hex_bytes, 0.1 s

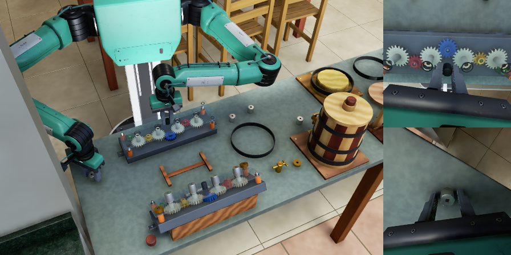R -358 1072 772, 0 100 0, -89 0 46, 39. L -97 994 968, 0 100 0, -96 0 -27, 17. Base. Camera 1092, 0 73 68, 100 1 0

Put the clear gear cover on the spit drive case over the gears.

800800800800800800A587FF800819800800800FF8800800800
